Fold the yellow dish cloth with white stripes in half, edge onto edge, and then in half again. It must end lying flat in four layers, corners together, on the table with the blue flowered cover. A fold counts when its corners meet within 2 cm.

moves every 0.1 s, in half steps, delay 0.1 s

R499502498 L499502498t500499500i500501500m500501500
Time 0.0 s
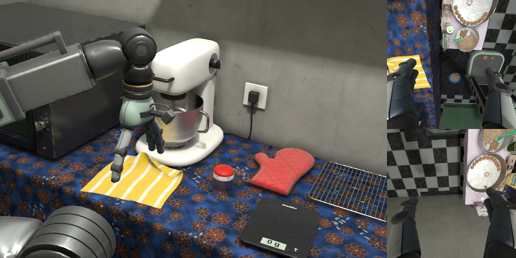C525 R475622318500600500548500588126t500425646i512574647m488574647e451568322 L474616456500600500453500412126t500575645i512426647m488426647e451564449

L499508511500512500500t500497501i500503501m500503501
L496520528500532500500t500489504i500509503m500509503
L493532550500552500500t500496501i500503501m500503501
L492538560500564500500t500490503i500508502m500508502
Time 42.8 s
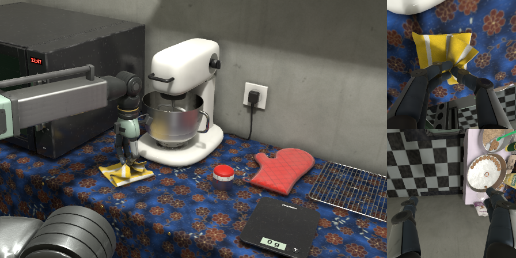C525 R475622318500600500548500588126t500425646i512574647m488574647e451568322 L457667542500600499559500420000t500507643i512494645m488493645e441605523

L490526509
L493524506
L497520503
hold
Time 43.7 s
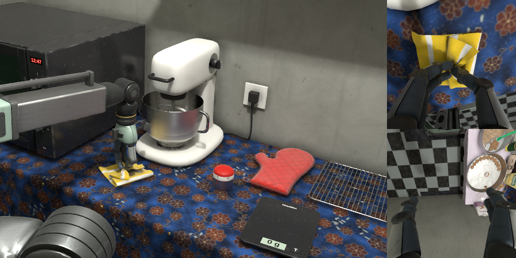C525 R475622318500600500548500588126t500425646i512574647m488574647e451568322 L456673544500600499559500420000t500507643i512494645m488493645e440610525

L493500506t500505501i500495501m500496501
L495500505t500510502i500490502m500491502
L495502505t500511502i500490502m500490501
L495502505t500508501i500492501m500492501
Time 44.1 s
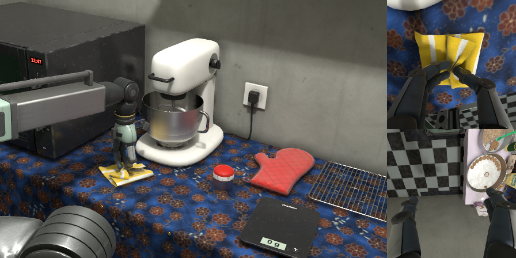C525 R475622318500600500548500588126t500425646i512574647m488574647e451568322 L455672545500600499559500420008t500513645i512488646m488488646e439610526

L493502506t500505500i500495500m500495500
L493498506t500506500i500494500m500494500
L495482504502498499500t500516500i500483500m500484500
L498464501502500499500t500523500i500476500m500476500
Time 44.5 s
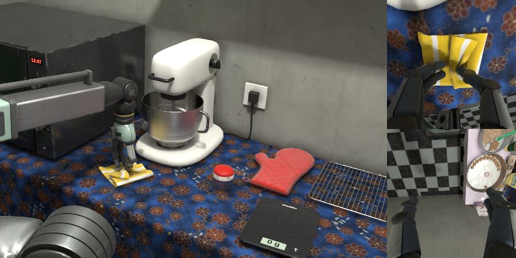C525 R475622318500600500548500588126t500425646i512574647m488574647e451568322 L454672547500600499559500420024t500521645i512480647m488480647e439610527

L501456496502514499500m500480500
L504458493500534500500
L509472489500556500500
L511480488500570500500
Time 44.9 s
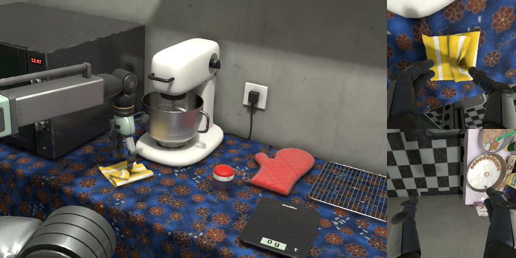C525 R475622318500600500548500588126t500425646i512574647m488574647e451568322 L454666546500600500551500414066t500542645i512459646m488459647e438605527

L513488486500578500500
L513492486500580500500
L512496484500582500500
L513500486500582500500
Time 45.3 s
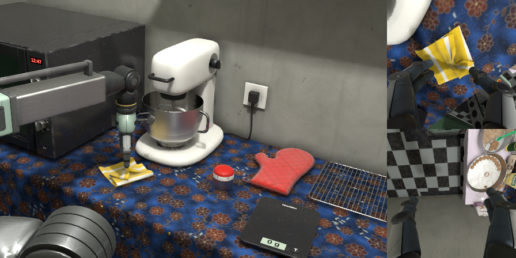C525 R475622318500600500548500588126t500425646i512574647m488574647e451568322 L456664544500600500509500400068t500543645i512458646m488458647e440603525

L511502487500582500500
L513504486500582500500
L513508486500582500500
L512510484500582500500
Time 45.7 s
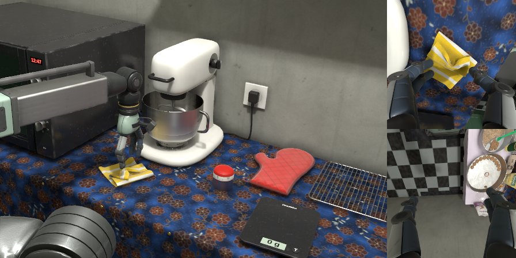C525 R475622318500600500548500588126t500425646i512574647m488574647e451568322 L458664542500600500463500407068t500543645i512458646m488458647e442603523

L513514486500582500500
L511514487500578500500
L507512490500556500500
hold
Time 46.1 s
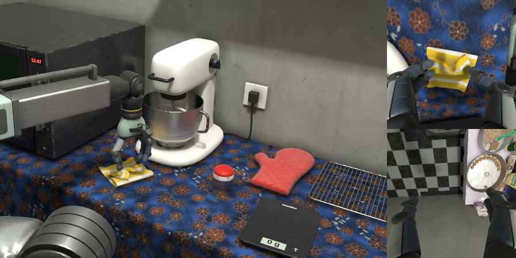C525 R475622318500600500548500588126t500425646i512574647m488574647e451568322 L461666540500600500425500434068t500543645i512458646m488458647e444604521

hold
hold
hold
L500512500
L502524499
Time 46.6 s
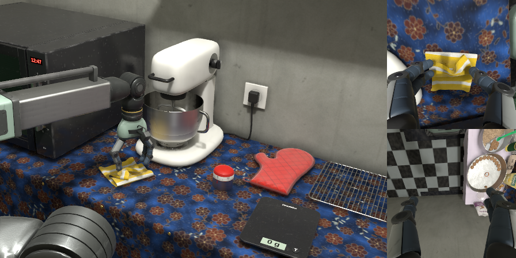C525 R475622318500600500548500588126t500425646i512574647m488574647e451568322 L461666540500600500420500440068t500543645i512458646m488458647e444605521

L501536502
L499538504
L493532512
L485522521
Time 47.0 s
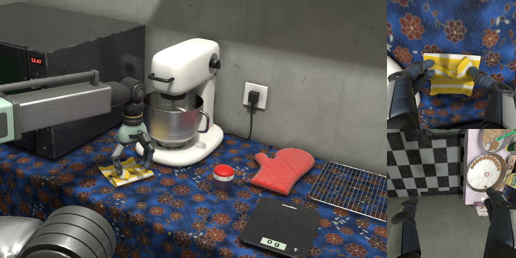C525 R475622318500600500548500588126t500425646i512574647m488574647e451568322 L461671540500600500420500440068t500543645i512458646m488458647e444609521

L477514527
L472508533
L471504535
L471502537
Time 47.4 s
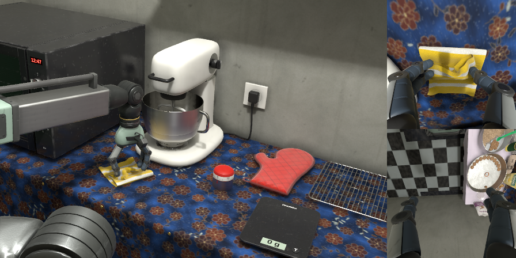C525 R475622318500600500548500588126t500425646i512574647m488574647e451568322 L458674544500600500420500440068t500543645i512458646m488458647e442611525

L470500540
L470500540
L468500540
L469500538
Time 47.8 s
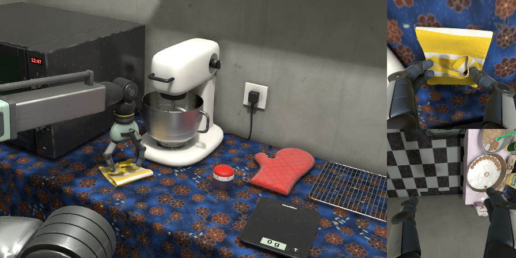C525 R475622318500600500548500588126t500425646i512574647m488574647e451568322 L453674551500600500420500440068t500543645i512458646m488458647e438611531

L469502538
L469500538
L469502538
L469498538
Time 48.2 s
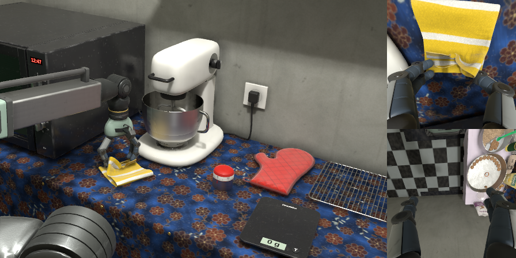C525 R475622318500600500548500588126t500425646i512574647m488574647e451568322 L448674558500600500420500440068t500543645i512458646m488458647e434612537

L474482532
L480462524
L489446512
L494436500
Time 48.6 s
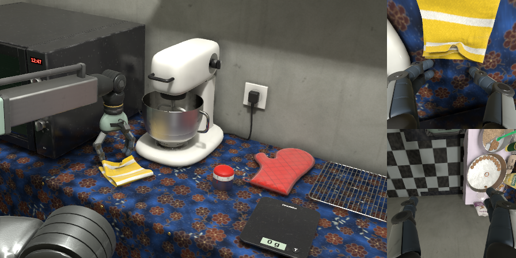C525 R475622318500600500548500588126t500425646i512574647m488574647e451568322 L444672563500600500420500440068t500543645i512458646m488458647e430610542

L501436487
L503436480
L506440471
L509444464
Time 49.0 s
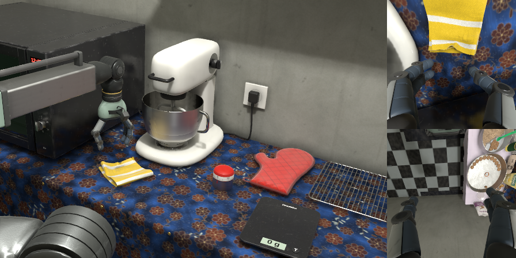C525 R475622318500600500548500588126t500425646i512574647m488574647e451568322 L443661563500600500420500440068t500543645i512458646m488458647e430601541

L513450459
L515458458
L512472468
hold
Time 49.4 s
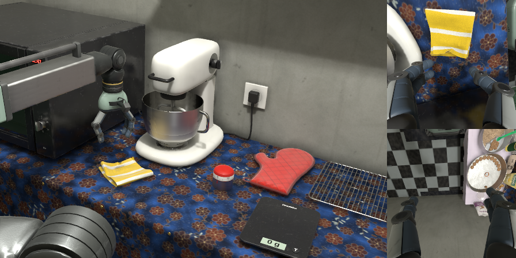C525 R475622318500600500548500588126t500425646i512574647m488574647e451568322 L445652557500600500420500440068t500543645i512458646m488458647e431593536

hold
hold
hold
L506506476500482500500t500510500i500491500m500491500
